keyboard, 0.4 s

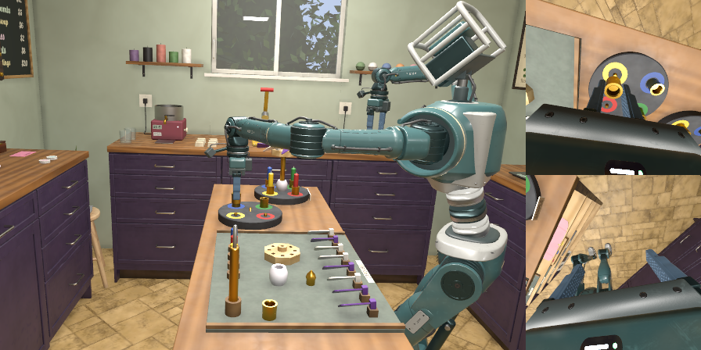R 454 228 1725, 0 100 0, 58 0 81, 110. L -66 389 1298, 0 100 -1, -6 1 100, 29. Base. Camera 1368, 1 24 97, 100 -4 0

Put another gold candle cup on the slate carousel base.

L> f15 w2 x28
